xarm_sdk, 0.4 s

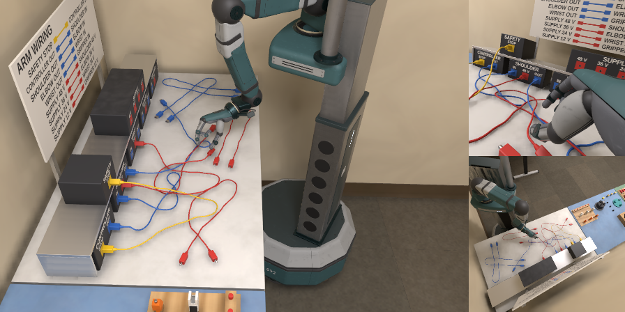R 250 410 866, -3 65 -76, 78 49 38, 20, tips 14 22 124, 16 70 125, 6 43 74. Base. Camera -398 1348 1814, 37 -65 -66, -86 -50 1
arm.set_servo_cartesian([250.0, 410.0, 866.2, 153.3, -31.3, 136.8])
arm.set_gripper_position(174)
arm.move_thumb(14.5, 22.1, 124.3)
arm.move_index(15.6, 70.2, 125.3)
arm.move_middle(6.3, 43.2, 74.2)
base.move(0.0, 0.0, 0.0)

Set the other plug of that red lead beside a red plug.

arm.set_servo_cartesian([250.7, 410.7, 878.0, 153.2, -31.1, 136.7])
arm.set_gripper_position(155)
arm.move_thumb(14.4, 23.3, 124.3)
arm.move_index(15.5, 69.8, 125.3)
arm.move_middle(6.0, 43.2, 74.7)
